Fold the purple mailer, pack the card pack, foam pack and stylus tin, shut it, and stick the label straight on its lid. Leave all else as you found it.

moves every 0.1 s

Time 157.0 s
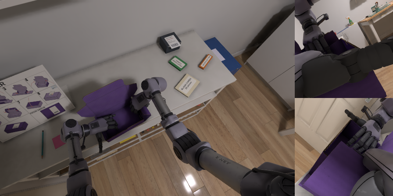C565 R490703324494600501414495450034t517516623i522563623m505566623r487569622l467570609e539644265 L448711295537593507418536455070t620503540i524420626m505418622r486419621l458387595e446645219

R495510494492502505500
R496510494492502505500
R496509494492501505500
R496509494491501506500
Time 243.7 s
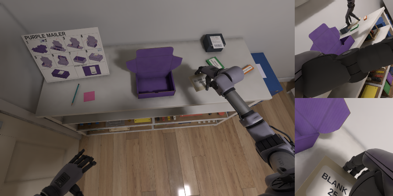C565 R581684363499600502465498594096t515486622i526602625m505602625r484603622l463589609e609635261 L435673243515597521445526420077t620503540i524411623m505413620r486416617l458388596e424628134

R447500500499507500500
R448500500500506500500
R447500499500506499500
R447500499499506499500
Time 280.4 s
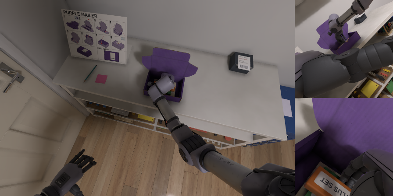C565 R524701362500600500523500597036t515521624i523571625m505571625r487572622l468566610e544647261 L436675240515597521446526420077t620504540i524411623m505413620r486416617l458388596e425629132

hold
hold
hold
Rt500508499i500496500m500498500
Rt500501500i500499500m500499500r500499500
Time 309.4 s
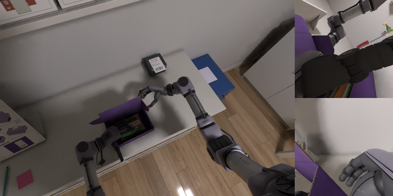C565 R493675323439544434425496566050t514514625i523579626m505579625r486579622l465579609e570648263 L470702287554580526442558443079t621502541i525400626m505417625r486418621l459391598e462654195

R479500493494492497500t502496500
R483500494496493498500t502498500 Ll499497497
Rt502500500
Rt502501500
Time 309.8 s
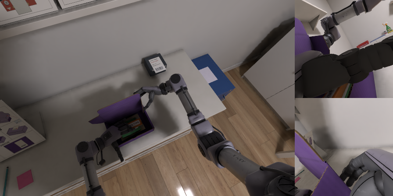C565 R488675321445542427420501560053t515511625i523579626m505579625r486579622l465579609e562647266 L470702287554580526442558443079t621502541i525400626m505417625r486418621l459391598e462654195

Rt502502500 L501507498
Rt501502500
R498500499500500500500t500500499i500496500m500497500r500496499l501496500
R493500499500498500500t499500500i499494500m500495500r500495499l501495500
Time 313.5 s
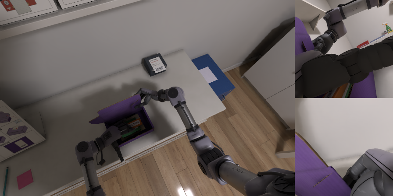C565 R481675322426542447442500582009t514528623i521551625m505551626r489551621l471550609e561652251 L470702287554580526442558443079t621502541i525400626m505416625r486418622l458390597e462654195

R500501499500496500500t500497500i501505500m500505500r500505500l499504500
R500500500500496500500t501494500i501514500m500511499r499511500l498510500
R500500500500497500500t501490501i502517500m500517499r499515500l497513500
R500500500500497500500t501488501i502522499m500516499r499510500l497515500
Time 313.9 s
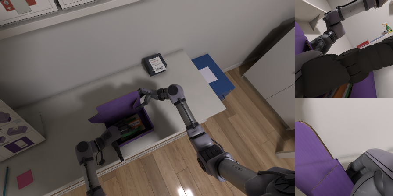C565 R481675322429542444438500578032t514519624i522566625m505566625r488564622l469562609e561651254 L470702287554580526442558443079t621502541i525400626m505416625r486417622l458389597e462654195

R500500500500494500500t501486500i501514500m500514500r499512500l497516500
R501500501500490500500t501487499m500509500r499511500l497513500
R501500501500487499500t501491499i500501501
R502501501500486499500
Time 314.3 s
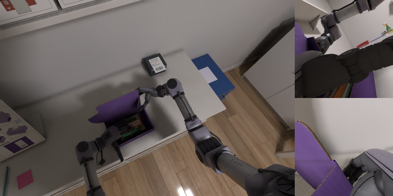C565 R482675322439542433426501568058t515504623i523577625m505577625r487576622l466577609e559649261 L470702287554580526442558443079t621502541i525400626m505416625r486417622l458389597e462654195

R504500502500489500500t501499500 Ll499497497
R507500503500493500500t501502501 Lr501505500
R510500503500498500500t500505501
R514500504500503500500t499507501
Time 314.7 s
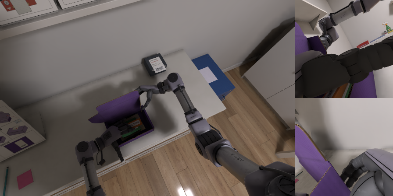C565 R486675323444542429421500562056t516506624i523577625m505577625r487577622l466577609e559646267 L470702287554580526442558443079t621502540i525400626m505416625r486417622l458389597e462654195

R516501504500505500500
R517501504500505500500t499504500
R524500509500505500500t500503500 L501503498
R532500512500506500500t500503500 L501499498
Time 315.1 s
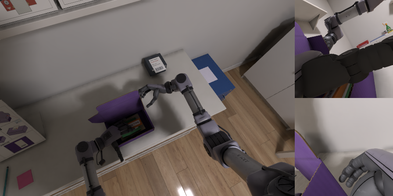C565 R493675326439542433426500567051t515511624i523577625m505577625r487577622l466577609e567647266 L470702287554580526442558443079t621502540i525400626m505416625r486417622l458389597e462654195

R535501510503504501500t500503500 L502495498
R533502503507501502500t500503500 L501491497r500502500
R525502493512497502500t500503500 L501485495m500501500r500501500
R515502484515494503500t500503500 L503480492r500501500l499497497
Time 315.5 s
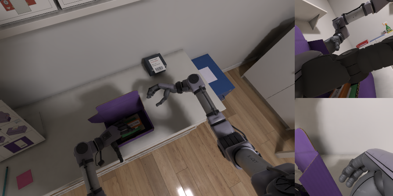C565 R506676328437548439427492568048t515514624i523577625m505577625r487577622l466577609e580645265 L470697286554581524441556442076t621502540i525400626m505422625r486422622l458389597e464654193

R511502479516493503500 L505475489
R511502478516492503500t500502500 L506473487
R512502480516492503500 L503474486
R511502480516492503500 L497476485
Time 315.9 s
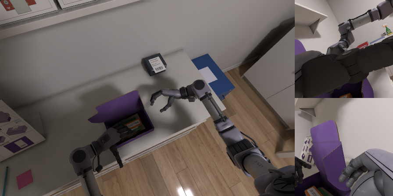C565 R512677318442561446420471553045t515517624i523576625m505577625r487577622l466577609e588646258 L472685280553581524441556441076t621502540i525400626m505422625r487423622l458389597e468654187

R512503479516492503500 L485484482
R512503479516492503500 L474493481
R511502479516491503500 L467497481
R511502479516491503500 L467499482
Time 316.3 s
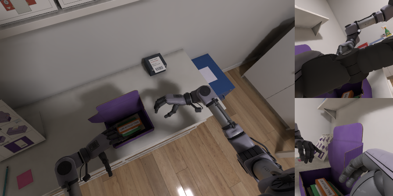C565 R517678309446571456416457533045t515517624i523576625m505577625r487577622l466577609e596644252 L460681271553581524441556441076t621502540i525400626m505422625r487423622l458389597e456654177

R512503479517492504500 L467499482
R512503479516492504500 L467500482
R512503479515492503500 L468500482
R512503480516492503500 L469500483
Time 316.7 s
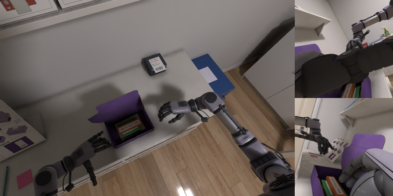C565 R523680300446578469416447510045t515517624i523576625m505577625r487577622l466577609e605641247 L446681263553581524441556441076t621502540i525400626m505422625r487423622l458389597e437649167

R511503481515493502500 L472500484
R509502484512494502500 L478499488
R505501491507496502500 L487500493
hold
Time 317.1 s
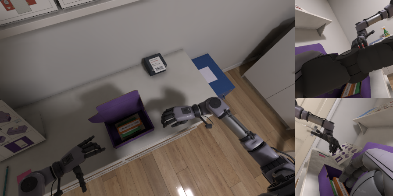C565 R526681295446581477417444496045t515517624i523576625m505577625r487577622l466577609e612637243 L438681259554581524441556441076t621502540i525400626m505422625r487423622l458389596e426644162

hold
R500500500
Rt508491500i500504500m500503500r500504500l499503500
Rt512481501l498508499
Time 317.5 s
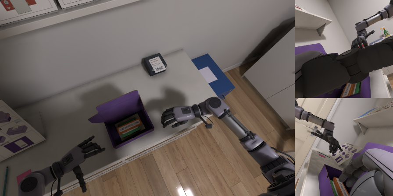C565 R526681295446581477417444496052t520512625i523578625m505579625r486579622l465579609e611638243 L438681259554581524441556441076t621502540i525400626m505422625r487423622l458388596e426644162

Rt513479500l497512498
Rt513476496l497512497
Rt513476491l498512496
Rt513478489l498511496
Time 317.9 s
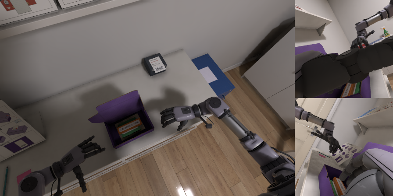C565 R526681295446581477417444496084t537481620i524580625m505580625r486581622l462595606e611638243 L438681259554581524441556441076t621502540i525400626m505422625r487423622l458388596e426644162

Rt513483488l498511495
Rt514490490l498511494
Rt514496492l498510494
Rt514499493l498508495
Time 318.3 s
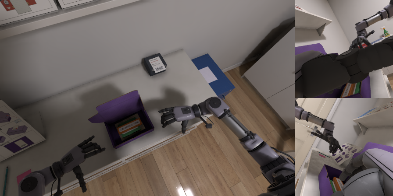C565 R526681295446581477417444496096t555468607i524580625m505580625r486581622l459609598e611638243 L438681259554581524441556441076t621502540i525400626m505422625r487423622l458388596e426644162

Rt514501494l499505496
Rt514502494l499503498
Rt514502493
R499500500t514502492 L499500501t495506516i500498499m500499500r500498500l502509506
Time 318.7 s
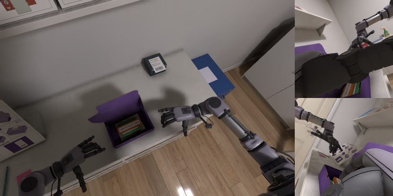C565 R526681295446581477417444496095t573471599i524580625m505580625r486581622l458613595e611638243 L438681259554581524441556441077t620503541i525400626m505422625r487423622l458388596e426644162

R490500498t513503492 L497499505496497497500t476513546i500501499l503513509
R480501495t513503491 L494498509492494493500t449513565i500504499l503513508
R472502493500499500500t512504491 L492498511489493491500t422501562i500506499l502509505
R468502492t512504490 L492498512488493490500t418485538l502509504
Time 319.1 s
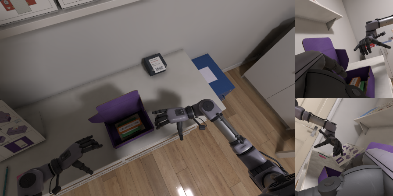C565 R516681292446581476418444495090t590475588i524580625m505580625r486581622l458613595e603643240 L436680263560578518453553430086t554515617i525407626m505421625r486421622l462405607e425645165

R466502493t511504489 L491497513488492490500i500505499l502509503
R465502492t510504489 L491497513487492490500i499507499l502509502
R464502492500499499500t510504488 L491498513487492490500t494494500i499510500l502507501
R465502493t509505488 L492498514487491490500t499493500i500505500l501505500
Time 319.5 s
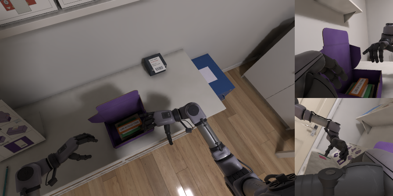C565 R501682289447581475417444495084t604481573i524580625m505580625r486581622l458613595e584651234 L432679268570570511470544416065t515499624i524417625m505421625r486421622l464416610e424645171

R466503493500499500500t509505488 L491498514487491490500t500490500i500505500l501504500
R467505493t508505487 L492498513488492490500t500489500i500504500l501504500
R472510499t507505487 L492498513488492490500t500498500i500502500m500501500
R480516504t506503485 L492498513488492491500t500490499i499507499m500503499
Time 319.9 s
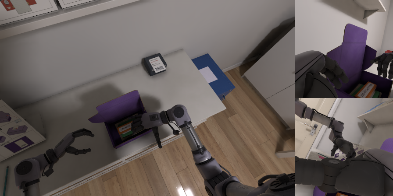C565 R488686288447581475417444494076t614490558i524580625m505580625r486581622l458613595e565654230 L429677274579560508487530405054t515490625i523420625m505422625r486421622l465421609e424646177

R488521509t505504486 L492498513487492490500t500498500i500501500m500499500
R493523511501500500500t505505486 L492498512487492490500t500497500i500501500m500499500
R494522511t503504488 L492498512488492490500i500498500
R495520510 L491498514488492491500i500499500
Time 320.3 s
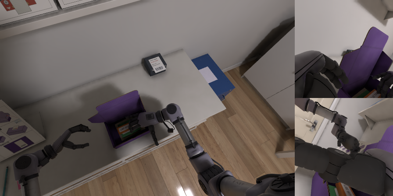C565 R484696292447581475418444494069t620497542i524580625m505580625r486581622l458613595e560654236 L426676280587549507502512401049t515486624i523422625m505421625r486421622l465421610e423646181

R497515508 L489498523489493492500
R499512505 L487499535491494493500
R500508502 L485499545495496496500
R500506500 L486500548
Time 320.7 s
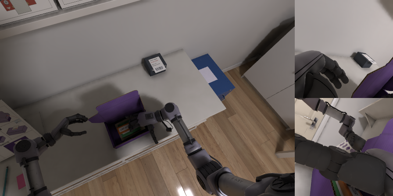C565 R484701294447581475417444494069t620496539i524580625m505580625r486581622l458613595e558654239 L420675296590542509510500400049t515486624i523422625m505421625r486421622l465421610e422644197

R500506500 L495500545
R500506501 L506499539
R501507500 L517500528
R501508499m500497500r500499500 L523500517
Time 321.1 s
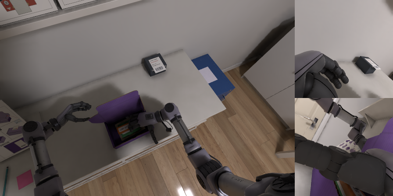C565 R483702294446580476418443493071t620496539i524580625m505584625r486583621l458613595e558654240 L424675311590542509509501400049t515486624i523422625m505421625r486421622l465421610e425640215

R501508498m500494501r500497500 L517501507
Rm500491501r501494500
Rr501491500
Rr501490500
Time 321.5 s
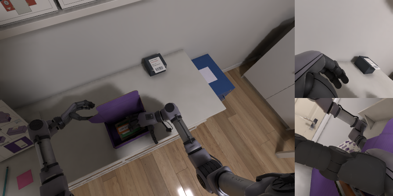C565 R483702294445580476419442493070t620496539i524580625m505582626r486581622l458613595e559654240 L427675312590542509510501400049t515486624i523422625m505421625r486421622l465421610e428641216

Rm500494500r501489500
R501508498m500494500r501489499
hold
Rr501489498
Rr501490498 L500499499
hold
Rm500494500r501491498
hold
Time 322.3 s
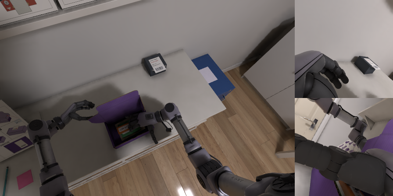C565 R483702294444580476419441493070t620496539i524580625m505582625r486580621l458613595e559654240 L427675312590542509510501400049t515486624i523422625m505421625r486421622l465421610e428642216

Rr501492499 L502500494501500500500
Rr501493499 L504500486503500501500
Rr501494500 L506500480506500503500
L508499479509500504500
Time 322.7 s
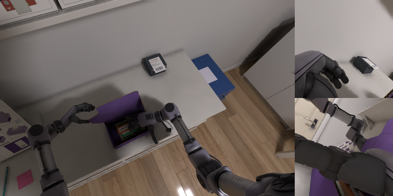C565 R483702294444580476419442493070t620496539i524580625m505582625r486580621l458613595e559654240 L428675308589544511510504401049t515486624i523422625m505421625r486421622l465421610e429645209

Rr500495501 L511499479508500504500
L513501481505500503500t499501500
Rm500494500 L516502486502501500500
L519503491498502498500t500503500
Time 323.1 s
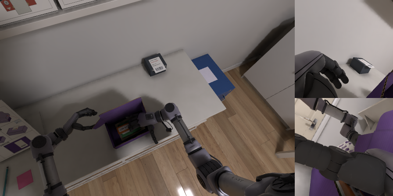C565 R483702294444580476419442493070t620496539i524580625m505582626r486581622l458613595e559654240 L432675300587547515509514401046t514482624i523422625m505421625r486421622l465421610e433648199

Rm500493500 L521502497494504497500t501504500
L522501504492507496500
Rr500495499 L521500509492508496500t502504501
Rm500493500 L520499511493508497500t503503501
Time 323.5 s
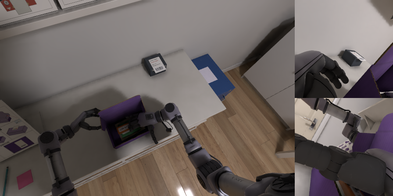C565 R483702294444580476419442493070t620496539i524580625m505582626r486581622l458613595e559654240 L441675300590544504502506400049t513485624i523422625m505421625r486421622l465421610e437649204

L515500508496507499500
L508500504t503499500
Lt503498500
Rm500494500
